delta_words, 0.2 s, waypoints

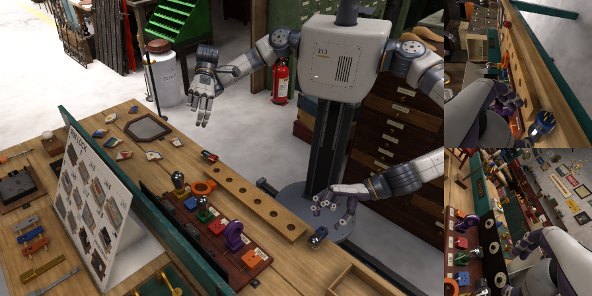R -95 521 814, -29 87 -41, 15 -38 -91, 48, tips 15 15 125, 24 78 125, 6 79 125, -10 40 66, -21 39 60. L 261 725 584, -53 73 -44, 71 9 -70, 48, tips 15 -15 124, 24 -78 125, 6 -79 125, -10 -40 66, -22 -39 60. Base. Camera 794, -3 61 79, 100 6 0

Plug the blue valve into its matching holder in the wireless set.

R right 0 open 1t500500500i500500500m500501500r500500500l500500500 L left 3 down 20 near 6 close 17t501490500i500504500m500504500r500500500l501500499 B500500500
